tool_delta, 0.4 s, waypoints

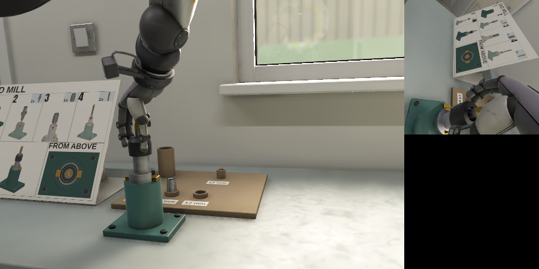R -118 104 558, -1 100 0, -58 0 81, 48, tips 13 9 105, 20 70 105, 5 70 105, -8 34 55. Base. Camera 1051, -1 17 99, 100 4 0

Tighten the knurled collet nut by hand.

R496498501500499377501t500500500i500500500m500500500r500500500 B500500500
